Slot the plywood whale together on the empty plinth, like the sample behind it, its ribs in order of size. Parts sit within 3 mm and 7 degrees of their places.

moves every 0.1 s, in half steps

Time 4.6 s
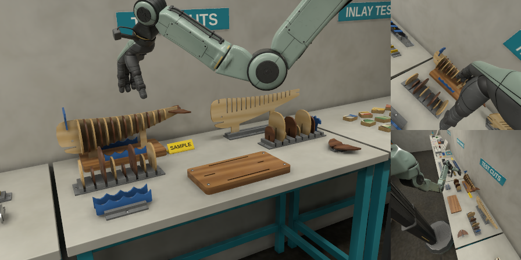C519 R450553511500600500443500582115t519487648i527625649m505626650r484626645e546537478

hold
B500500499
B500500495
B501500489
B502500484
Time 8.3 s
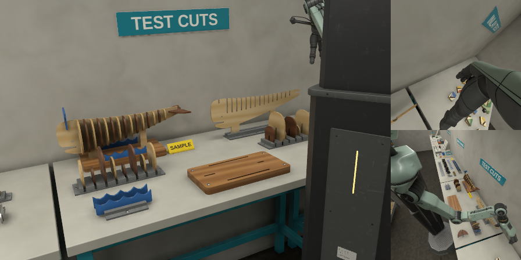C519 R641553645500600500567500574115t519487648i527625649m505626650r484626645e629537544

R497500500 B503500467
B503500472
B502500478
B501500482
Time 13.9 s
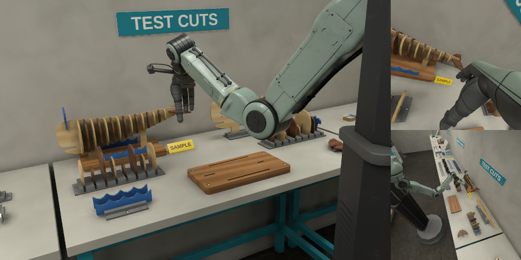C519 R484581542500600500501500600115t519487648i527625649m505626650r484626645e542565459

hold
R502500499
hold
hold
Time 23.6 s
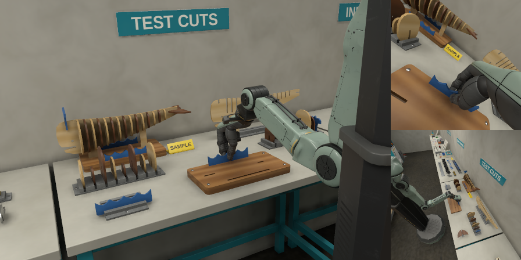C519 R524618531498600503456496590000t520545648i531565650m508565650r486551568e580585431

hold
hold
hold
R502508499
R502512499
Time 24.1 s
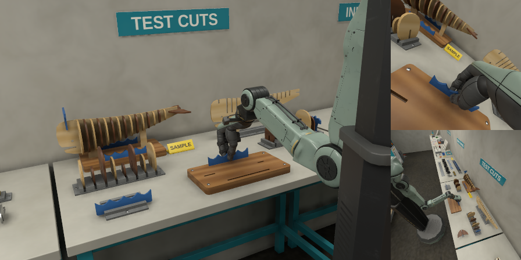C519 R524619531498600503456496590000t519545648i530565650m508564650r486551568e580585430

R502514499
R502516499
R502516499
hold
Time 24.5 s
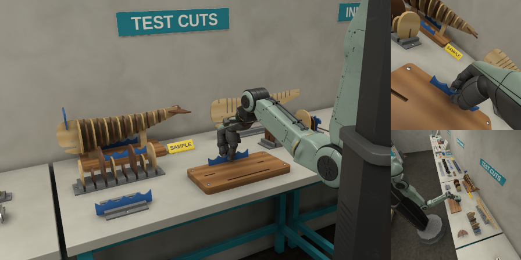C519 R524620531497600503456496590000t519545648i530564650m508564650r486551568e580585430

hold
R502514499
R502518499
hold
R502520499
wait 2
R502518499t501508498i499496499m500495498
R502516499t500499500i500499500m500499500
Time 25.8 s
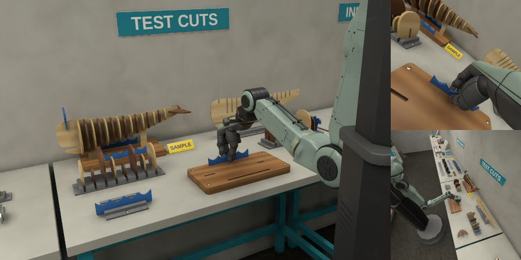C519 R524620531498600503456497590004t519543648i531567650m508566650r486551568e580585430

R485476489t500494501i500505500m500505500r500500501
R472460476t500490500i500510499m500512499r500498505
R454456460t500492500i500509499m500511499r500499506
R437458446t500497500i500506500m500506500r500499506
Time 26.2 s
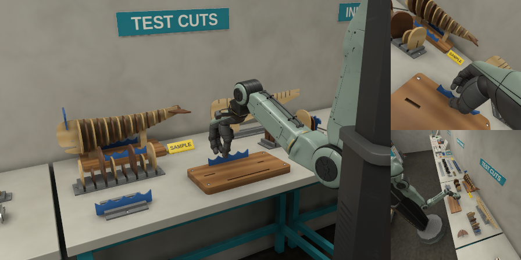C519 R516611524498600503456496590024t519534648i531576649m508578649r486550573e578585430

R427466441i500502501m500500501r500499506
R423478439499500498500t500502500r500499505
R422486438t500501500r500499504
R420490436497500500500
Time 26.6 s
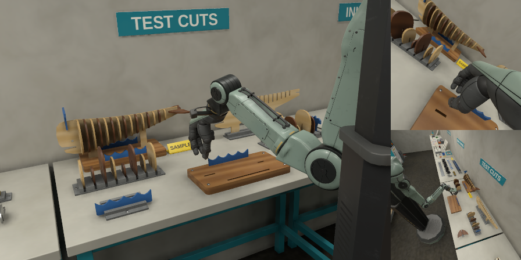C519 R499607511499600503457497590022t519535648i531577650m508577650r486549579e574585429

R422496435
R422500435
R420500436
R420502436497500500500
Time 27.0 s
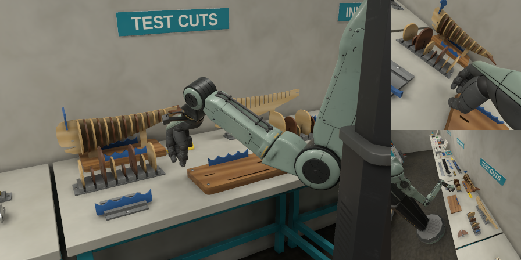C519 R481606496499600502457498590022t519535648i531577650m508576650r486548579e567584429

R420504436497502500500
R420502436
R423504436
R423506436497500500500
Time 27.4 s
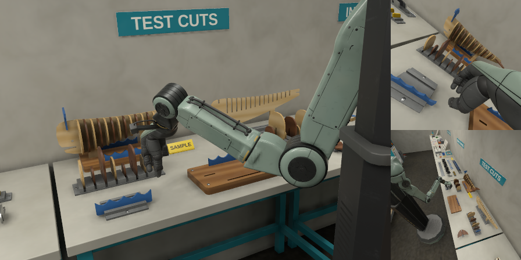C519 R463607482500600501458499591022t519535648i531577650m508576650r486548579e557581428

R422508435
R422512438
R435516447
R450516459
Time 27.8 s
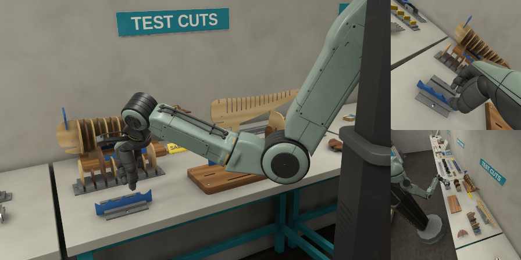C519 R447610469500600501458500591022t519535648i531577650m508576650r486548579e546577426

R470516473
R484514487
R493512495
R499508498
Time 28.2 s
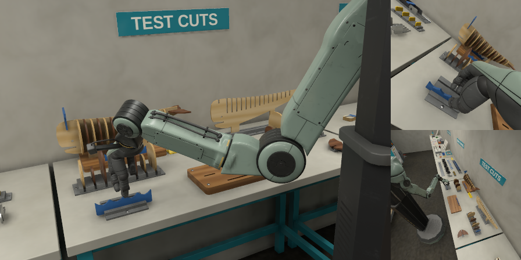C519 R444613466500600500458500591022t519535648i531577650m508576650r486548579e543576424

R500504500
hold
hold
R501524502t500501500i500497500m500498500
R501544502t500504500i500494500m500495500
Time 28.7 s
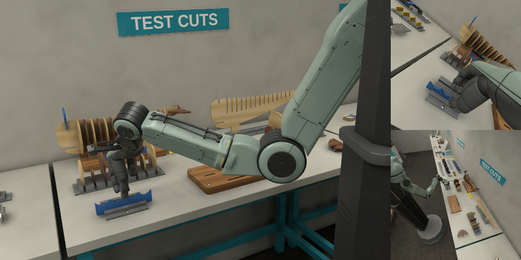C519 R444616466500600500458500591022t519536648i531576650m508576650r486548579e543576424

R500538500t500504500i500494500m500495500
R500522500t500504500i500494500m500494500
R502510499t500504500i500494500m500495500
R503504500t500504500i500494499m500494499
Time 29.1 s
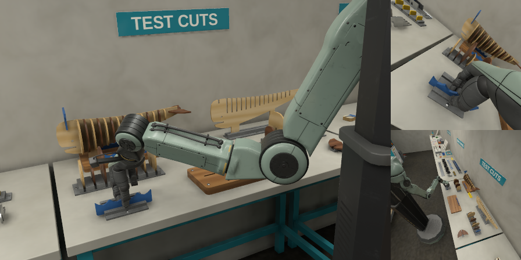C519 R444622466500600500458500591009t520541649i531569650m508569650r486548579e544577424

Rt500504500i500493499m500494499
R500500500499500498500t500504500i500495500m500495500
Rt500503499i499499499m500500499
Rt501510497i498497498m500497498r500500498
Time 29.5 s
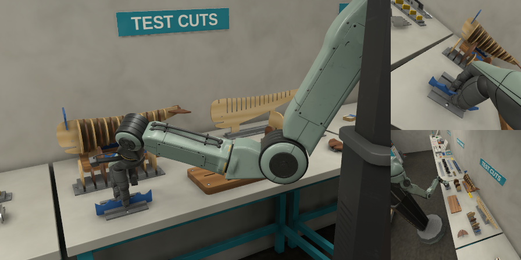C519 R444622467500600500458500591003t520542649i531564651m508565650r486548579e544577424

Rt502516494i498493496m500494496r500500496
Rt502516494
Rt502516495i498491497m499492497r500500496
Ri498491497r500500497
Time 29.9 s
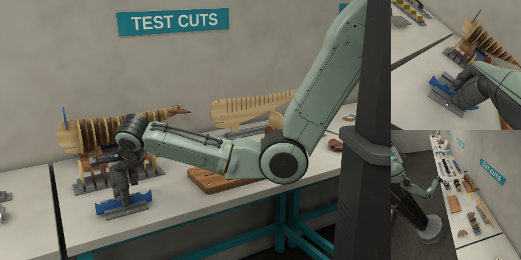C519 R444622466500600500458500591001t520545648i531565650m508565649r486549575e544577424

Rm499492496r500500497
R500494500r500501497
R500490500
R500484500t502516494r500501497
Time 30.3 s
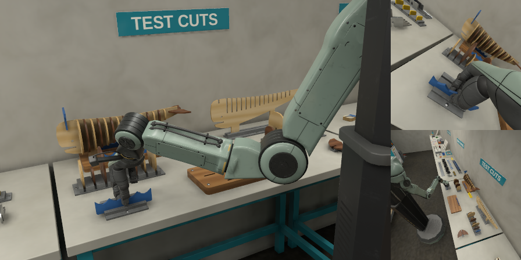C519 R444621466500600500458500591001t520545648i530565650m508565649r486549571e544577424

R504480502
R525480511r500501497
R550480523
R574478532
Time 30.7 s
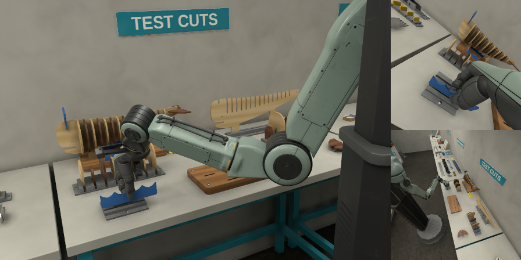C519 R449616469500600500458500591001t520545648i530565650m508565649r486551568e548578425

R590478539
R594482541499500498500
R596484543
R597488544499500498500
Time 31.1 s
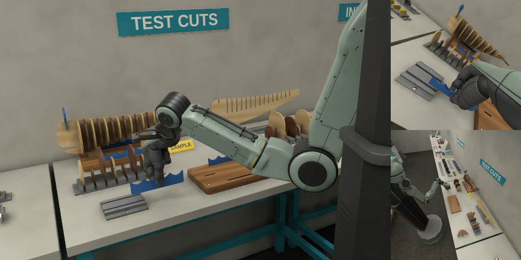C519 R470612478500600499458501591001t520545648i530565650m508565649r486551568e563583425

R597490544
R597492544497500497500
R597494544
R597496544
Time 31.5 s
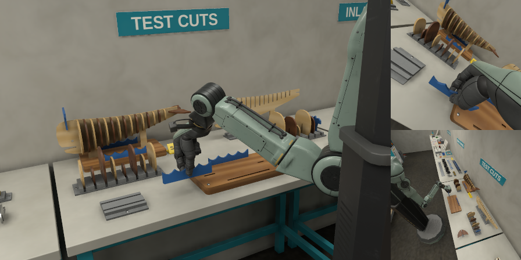C519 R492610487501600497457503590001t520545648i530565650m508565649r486551568e576586422

R598498543499502498500
R598500543
R597500544499500498500
R596504543
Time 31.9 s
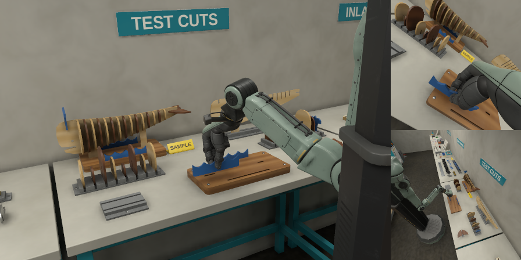C519 R514610497501600496458504591001t520545648i530565650m508565649r486551568e585586418

R594508541499500496500
R583512537
R567514530
R544516521
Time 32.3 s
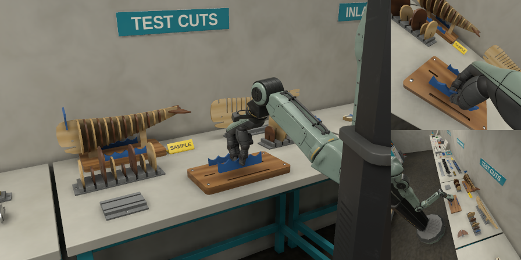C519 R532612505502600495457505590001t520545648i530565650m508565649r486551568e588586414

R525516511
R511514504
R504510502
hold
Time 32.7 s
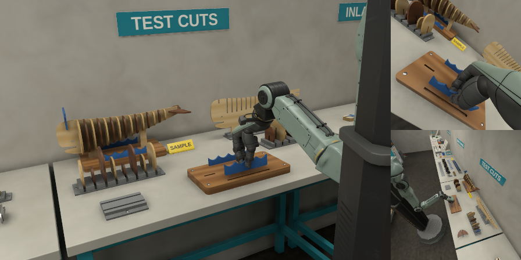C519 R536615506502600495458505590001t520545648i530565650m508565649r486551568e589586412

hold
hold
R500502494488500495500
R502506490475500489500
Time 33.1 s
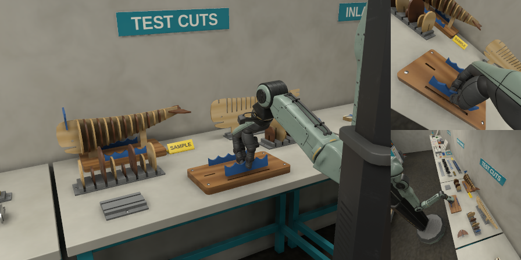C519 R536616505505599489458512590001t520545648i530565650m508565649r486551568e588586414

R504508492473500489500
R505510493475500489500
R503508495486500493500
R500508497
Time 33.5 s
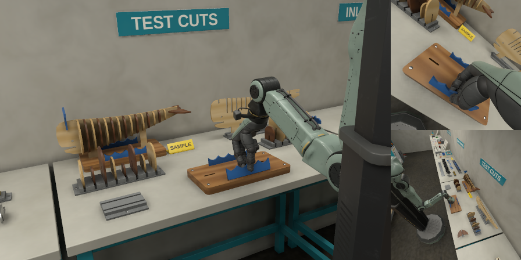C519 R537618503511596475459527587001t520545648i530565650m508565649r486551568e584586422

R498506504
R495504509501500502500
R498504504511500507500
R503502495522500510500
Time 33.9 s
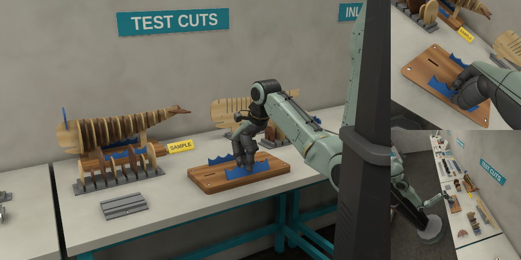C519 R537618504508598481458521588001t520545648i530565650m508565649r486551568e585586421

R505500488529500512500
R505502488529500512500t501515495r500501500
R505504491523500512500
R505506491518500509500
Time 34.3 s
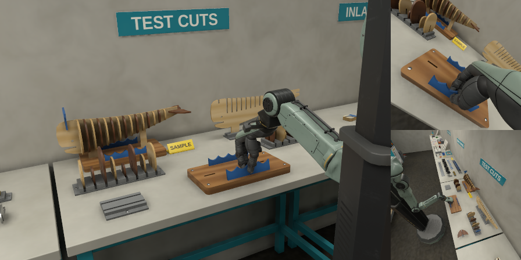C519 R537618503499600499457501590001t520545648i530565650m508565649r486551568e592586406

R504506492
R503506495
hold
hold
